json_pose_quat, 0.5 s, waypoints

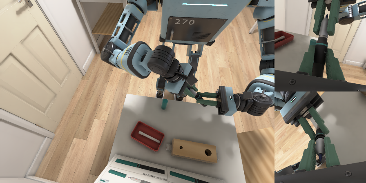R 474 -3 145, 1 67 -74, 88 -36 -32, 17. L 474 36 107, -1 -100 -5, -100 1 0, 22. Base. Camera 788 -142 614, -51 -15 -85, -18 98 -6
{"right": {"position": [0.474, -0.003, 0.145], "rotation": [0.308, -0.804, -0.474, -0.186], "gripper": 0.017}, "left": {"position": [0.474, 0.036, 0.107], "rotation": [0.489, 0.509, -0.516, 0.487], "gripper": 0.022}, "base": [0.000, 0.000, 0.000]}

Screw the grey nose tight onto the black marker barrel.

{"right": {"position": [0.473, -0.003, 0.143], "rotation": [0.358, -0.934, -0.012, -0.009], "gripper": 0.000}, "left": {"position": [0.475, 0.036, 0.109], "rotation": [0.492, 0.505, -0.511, 0.492], "gripper": 0.000}}
